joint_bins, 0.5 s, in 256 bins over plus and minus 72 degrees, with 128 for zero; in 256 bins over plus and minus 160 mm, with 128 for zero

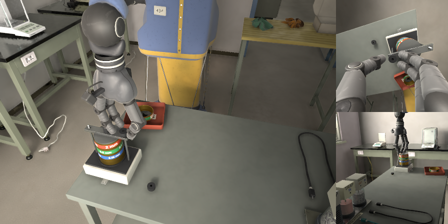R joints 131 -4 -146 78 -38 51 -73, 899 47 175, 0 0 -100, -37 -93 0, 32, tips 0 -28 177, 15 26 178, -15 26 178. Torso joints 458. Base. Camera 1289 267 580, -75 -19 -63, -24 97 -1

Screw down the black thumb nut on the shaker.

128 128 128 129 128 127 37 33 128 134 128 128 124 128 128 123 128 128 128 128 128
